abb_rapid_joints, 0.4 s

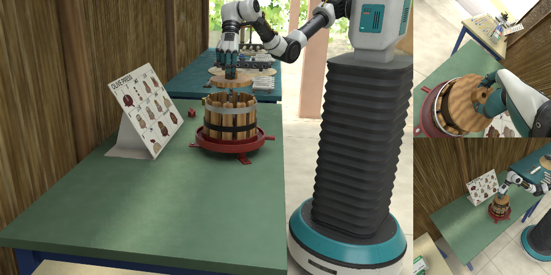R joints 55 13 75 29 -96 -26, 642 -280 288, 0 -1 -100, 87 49 0, 34, tips 15 22 124, 23 70 125, 6 71 126, -10 43 56, -22 41 51. Torso joints 368. Base. Camera 1734 495 560, -72 -59 -36, -63 78 0
MoveAbsJ [55.0,13.1,75.3,29.2,-96.5,-25.9], vmax, fine, tool0;
g_MoveTo 33.6;
Set_thumb [15.0,22.1,124.1];
Set_index [23.4,70.2,125.3];
Set_middle [6.5,71.2,125.6];
Set_ring [-10.3,43.1,55.6];
Set_little [-21.9,41.4,50.8];
Set_torso [368.1];
Set_base [0.0,0.0,0.0];

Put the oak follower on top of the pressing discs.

MoveAbsJ [53.7,12.8,76.3,28.1,-95.1,-26.0], vmax, fine, tool0;
g_MoveTo 18.6;
Set_thumb [16.7,50.0,115.1];
Set_index [21.8,55.5,121.2];
Set_middle [6.3,56.9,121.0];
Set_ring [-10.6,43.4,55.4];
Set_little [-21.4,41.3,50.8];
